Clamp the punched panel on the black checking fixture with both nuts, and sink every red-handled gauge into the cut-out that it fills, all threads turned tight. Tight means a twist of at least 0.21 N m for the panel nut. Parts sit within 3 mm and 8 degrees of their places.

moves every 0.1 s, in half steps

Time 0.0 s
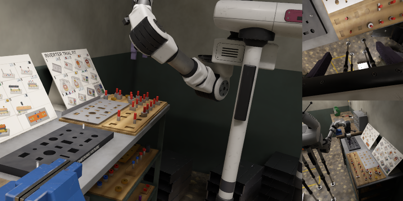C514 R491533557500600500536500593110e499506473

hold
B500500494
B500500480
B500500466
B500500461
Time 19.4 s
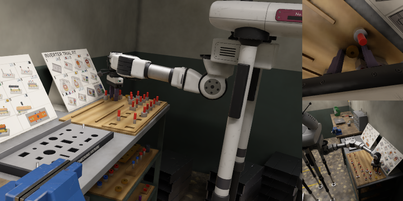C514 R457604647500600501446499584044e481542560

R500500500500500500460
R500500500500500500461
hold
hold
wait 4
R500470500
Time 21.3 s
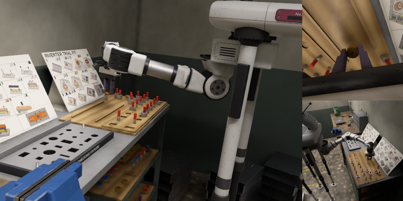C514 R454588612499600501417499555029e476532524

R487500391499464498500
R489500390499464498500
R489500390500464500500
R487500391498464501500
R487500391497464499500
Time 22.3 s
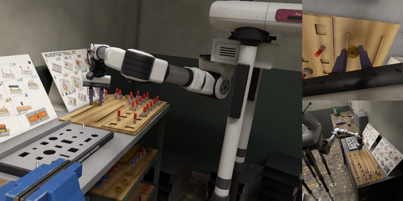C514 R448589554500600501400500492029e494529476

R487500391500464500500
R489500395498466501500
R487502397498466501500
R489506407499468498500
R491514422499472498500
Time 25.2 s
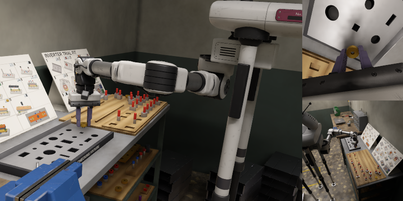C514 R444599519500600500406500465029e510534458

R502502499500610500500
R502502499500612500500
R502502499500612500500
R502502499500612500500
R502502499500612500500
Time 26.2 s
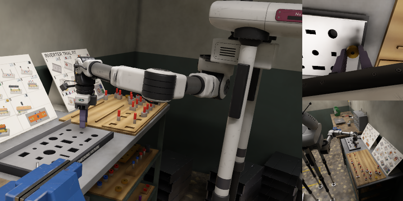C514 R444599519500600500508500600029e509540457

R502502499500590500500
R504502499500566500510
R504502499500536500500
hold
hold
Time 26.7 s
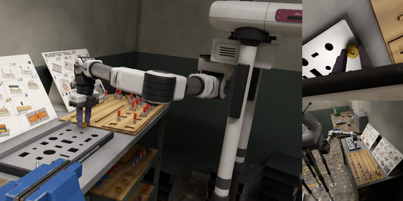C514 R444599519500600500556500583029e509541457

hold
hold
hold
hold
R498498501499456498500e498504501
R498498501499412498500
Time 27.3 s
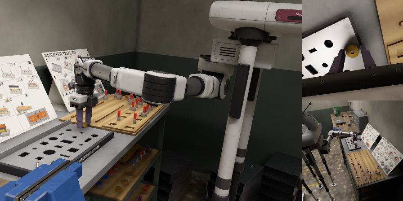C514 R444599519501600500537500593039e509541457

R498500501500394500500
R500500500500392500500
R500500500500390500500
R500500500500392500500
R500500500500392500500
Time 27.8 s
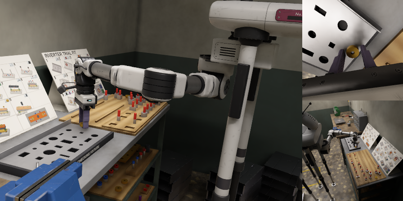C514 R444599519500600500443500582039e509539457

R500500500500392500500
R500500500500392500500
R500500500500392500500
R500500500500390500500
R500500500500390500500e502494499
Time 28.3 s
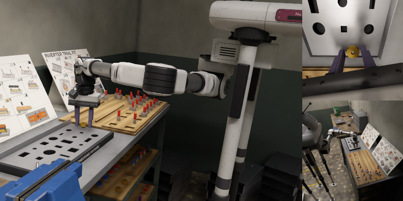C514 R444599519500600499400500506039e509535458

R500500500500392500500
R500500500502392499500
R500500500500392500500
R500500500500392500500
R500500500500392500500
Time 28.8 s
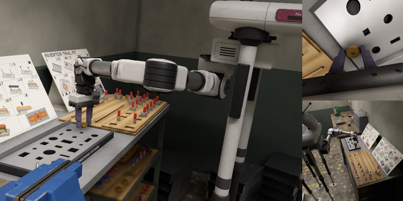C514 R444599519501600500448500414039e510532458

R500500500500392500500
R500500500500392500500
R500500500500392500500
R500500500500390500500e500486504
R501500502500390500500
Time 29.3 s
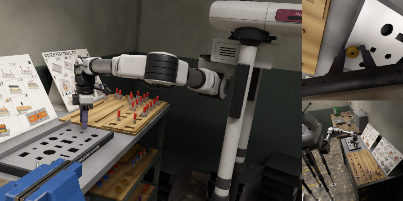C514 R444600519500600500544500410039e510528459

R500500500500392500500
R500500500500392500500
R500500500500392500500
R500500500499392498500
R500500500499392498500e498484507
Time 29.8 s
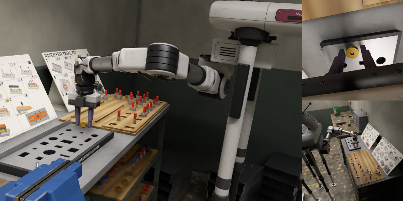C514 R444600519501600500599499487039e510522461

R500500500500396500500
R501500502500414500500
R500500500500436500500
R500500500500466500500
R500500500500488500500
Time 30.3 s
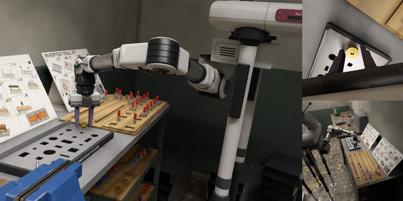C514 R444600519501600500590500544039e510519462

hold
R500500500500500500462
R500500500
hold
hold
hold
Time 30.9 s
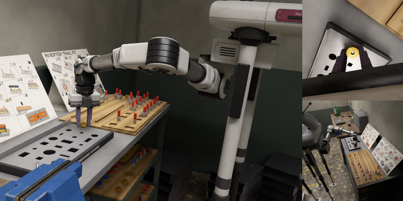C514 R444599519501600500589500545029e510518463

hold
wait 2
R501500502500546500500
R503500501500590500500
R503500501500608500500
R503500501500608500500
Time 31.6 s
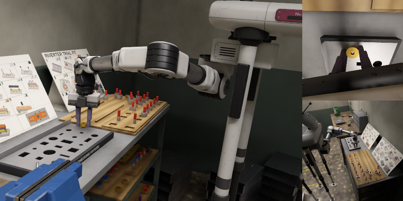C514 R444600519500600499599499486029e510521461

R503500501502610499500
R503500501502610499500
R503500501500610500500
R503500501500610500500e499528492
R503500501502610499500
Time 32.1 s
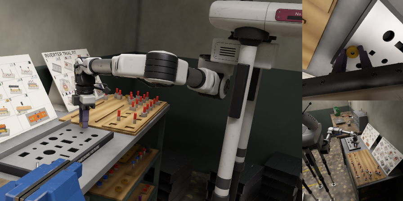C514 R444600519500600499542499409029e510527460

R502500499502610499500
R502500499502610499500
R502500499502610499500
R502500499502610499500
R502500499502610499500
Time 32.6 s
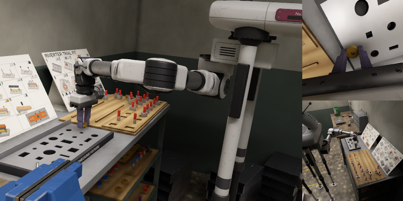C514 R444600519500600500455500411029e510532459

R502500499500608500500
R502500499500608500500
R502500499502610499500
R502500499500610500500
R502500499500608500500
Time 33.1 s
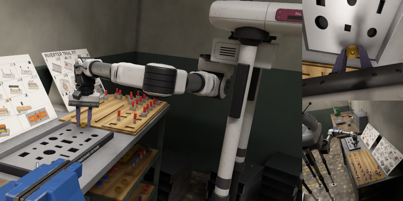C514 R444600519500600500400500498029e510536458

R502500499500608500500
R502500499500610500500
R502500499500610500500
R502500499500610500500
R502500499500608500500
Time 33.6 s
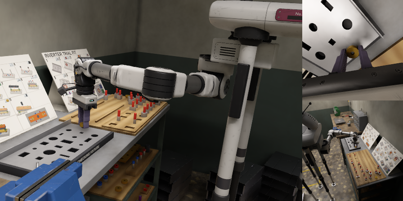C514 R444600519501600500444500583029e509538458

R502500499500608500500
R502500499500610500500
R502500499500610500500e501516497
R502500499500606500500
R502500499500586500500
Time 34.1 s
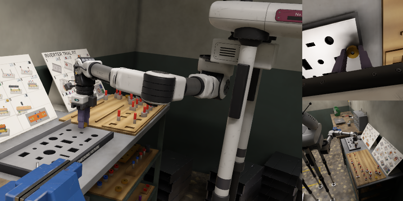C514 R444600519501600500529500596029e509541457

R502500499500562500510
R502500499500534500500
hold
R502500499500502500500
hold
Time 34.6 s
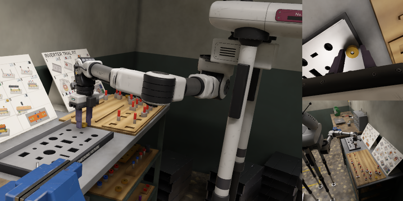C514 R444600519501600500556500583039e509542457

hold
hold
hold
R498498501500456500500
R498498501500412500500
R500500500500394500500
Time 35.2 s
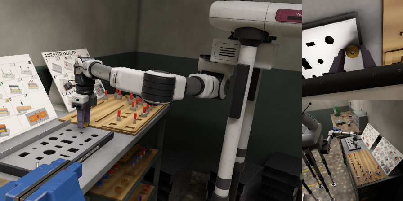C514 R444600519501600500518500598039e509541457

R499500498500392500500
R499500498500390500500
R500500500500390500500
R501500502500392500500e500498500
R500500500500392500500
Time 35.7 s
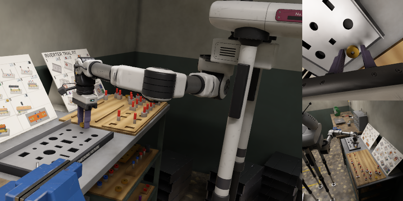C514 R444600519500600500435501576039e509539458

R500500500502392499500
R500500500500392500500
R500500500499392498500
R500500500500392500500
R500500500500392500500
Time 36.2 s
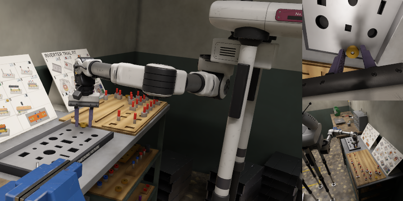C514 R444600519501600500403501477039e509536458

R500500500500392500500
R500500500500392500500
R500500500500390500500
R500500500500390500500
R500500500500392500500
